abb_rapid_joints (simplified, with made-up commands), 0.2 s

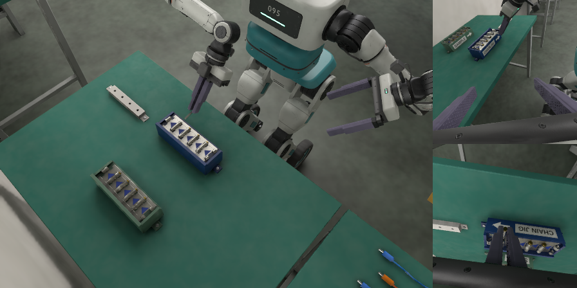R joints 106 16 -95 106 -111 86 -88, 515 -9 926, 58 -1 -82, 1 100 0, 8. L joints -24 56 72 126 122 -99 147, 298 343 1007, 45 -65 -61, -84 -53 -6, 128. Torso joints 252. Base. Camera 942 495 1790, -37 -36 -86, -68 73 -1
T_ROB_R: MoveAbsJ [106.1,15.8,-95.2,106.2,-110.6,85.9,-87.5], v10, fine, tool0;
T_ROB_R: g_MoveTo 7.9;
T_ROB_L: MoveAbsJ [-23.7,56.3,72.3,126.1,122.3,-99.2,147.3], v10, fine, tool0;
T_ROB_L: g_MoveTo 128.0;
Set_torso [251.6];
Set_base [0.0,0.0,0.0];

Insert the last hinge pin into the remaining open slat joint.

T_ROB_R: MoveAbsJ [105.7,15.7,-95.4,103.6,-111.0,84.8,-89.7], v80, fine, tool0;
T_ROB_R: g_MoveTo 0.0;
Set_base [0.1,0.0,0.0];
